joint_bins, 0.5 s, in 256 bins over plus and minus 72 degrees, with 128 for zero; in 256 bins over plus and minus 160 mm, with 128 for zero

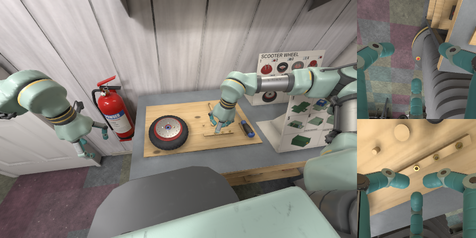R joints 100 58 -111 121 -119 90 11, 415 -284 73, 0 1 -100, -91 -42 -1, 22, tips 0 -19 132, 16 9 133, -16 10 133. L joints 99 54 -94 127 -119 108 -20, 393 240 149, 1 0 -100, 54 -84 0, 70, tips 0 43 147, 37 -21 147, -37 -21 147. Torso joints 389. Base. Head -13 49. Camera 101 -17 560, 63 -14 -76, -22 -98 0

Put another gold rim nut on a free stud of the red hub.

119 125 123 125 122 118 133 38 128 128 128 128 128 128 128 128 128 128 128 128 128 128 128 128 125 128 128 128 128 128 128 128 128 128 128 128 128 128 128 128
